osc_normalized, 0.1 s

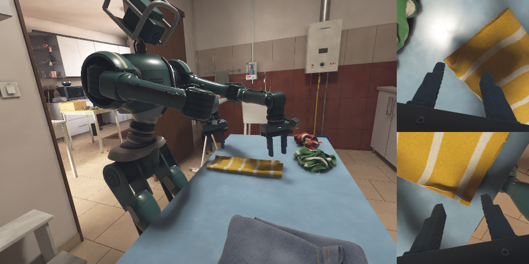R 288 115 867, 6 6 -100, -80 -59 -9, 47. L 547 108 868, 6 -1 -100, -81 -59 -5, 47. Base. Camera 573 -694 1172, -40 88 -25, 91 40 -8

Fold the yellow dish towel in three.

[-0.007, -0.028, 0.003, 0.008, 0.006, -0.081, 0.15, 0.006, -0.023, -0.001, -0.006, 0.017, -0.088, 0.15, 0.000, 0.000, 0.000]
